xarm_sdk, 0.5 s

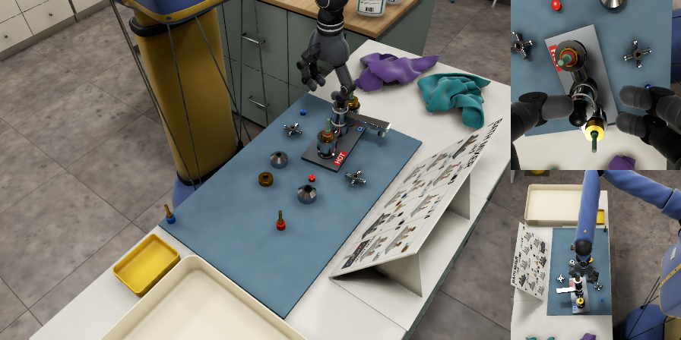R 598 3 188, 0 0 -100, -100 4 0, 43, tips 0 -34 159, 15 32 160, -15 32 160. Camera 1189 -670 885, -54 39 -74, 64 76 -7
arm.set_servo_cartesian([597.6, 2.8, 187.6, -179.8, -0.1, -92.4])
arm.set_gripper_position(241)
arm.move_thumb(0.0, -33.6, 158.7)
arm.move_index(15.2, 31.9, 159.8)
arm.move_middle(-15.2, 32.1, 159.8)

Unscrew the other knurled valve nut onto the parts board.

arm.set_servo_cartesian([598.2, 81.5, 187.2, -179.9, 0.0, -110.9])
arm.set_gripper_position(240)
arm.move_thumb(0.0, -33.5, 158.7)
arm.move_index(15.2, 31.4, 159.6)
arm.move_middle(-15.2, 31.4, 159.7)
